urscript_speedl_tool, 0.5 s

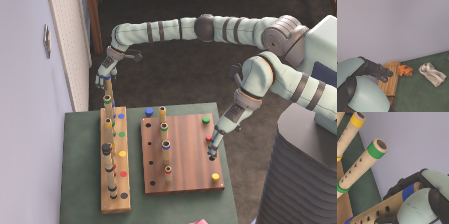R -234 1476 1360, -3 100 -4, -76 -5 -65, 23, tips 13 19 105, 20 55 105, 5 55 106. L 128 1071 803, 0 100 0, 69 0 73, 81, tips 13 10 103, 18 -89 104, 3 -90 105. Base. Camera 1668, -1 77 64, 100 1 0

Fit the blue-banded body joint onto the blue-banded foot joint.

speedl(in_tool([-0.004, -0.001, 0.037, -0.01, 0.00, 0.00]), a=5) # right
rq_move(230) # right
set_thumb([-0.002, 0.001, -0.002]) # right
set_index([0.000, 0.000, 0.000]) # right
set_middle([0.000, 0.002, 0.001]) # right
speedl(in_tool([-0.002, 0.001, 0.000, 0.00, 0.00, 0.00]), a=5) # left
rq_move(0) # left
set_thumb([0.000, 0.000, 0.000]) # left
set_index([0.000, 0.000, 0.000]) # left
set_middle([0.000, 0.000, 0.000]) # left
set_base([0.000, 0.000, 0.000])
